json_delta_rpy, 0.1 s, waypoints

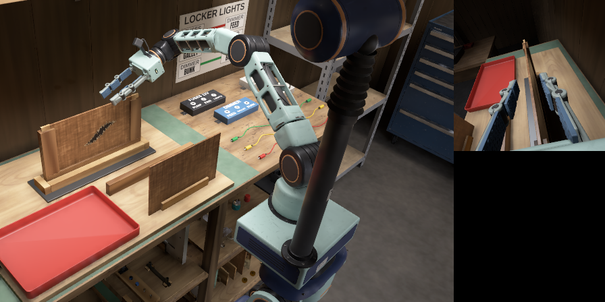R 671 132 271, 0 91 -42, 100 0 0, 42. Base. Camera -397 898 1026, 49 -64 -58, -73 -67 12

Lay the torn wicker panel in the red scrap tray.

{"arm": {"position": {"x": -0.7, "y": 3.6, "z": -19.2}, "rotation": {"roll": -0.3, "pitch": -0.1, "yaw": -0.1}}, "base": {"forward": -0.1, "left": 0.2, "turn_left": 0.0}}
